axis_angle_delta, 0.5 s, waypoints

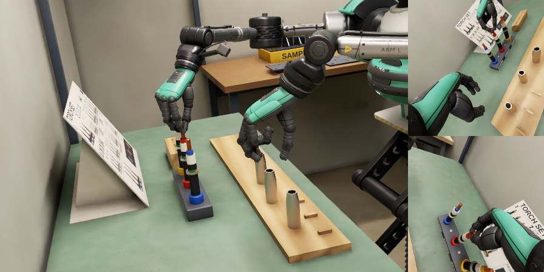R 647 0 170, -1 0 -100, 81 58 -1, 0, tips 14 40 124, 24 55 126, 6 51 124, -10 41 59, -21 41 53. L 523 289 180, 0 1 -100, -87 50 1, 34, tips 15 -22 124, 24 -71 125, 6 -71 125, -10 -40 66, -21 -39 59. Base. Camera 775 1106 519, -15 -93 -32, -97 20 -12

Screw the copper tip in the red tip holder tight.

right position: 0.1 0.3 0.1; rotation: 0.00 0.00 -1.00 58.2; thumb: 0.2 1.3 -0.5; index: -0.2 -0.8 -0.3; middle: 0.0 -0.5 -0.2; ring: 0.0 0.1 -0.2; little: 0.0 0.1 -0.2
left position: 0.0 0.0 0.0; gripper: 3.4; thumb: 0.0 0.0 0.0; index: 0.0 0.0 0.0; middle: 0.0 0.0 0.0; ring: 0.0 -0.1 -0.1; little: 0.0 0.0 -0.1
base: 0.0 0.0 0.0
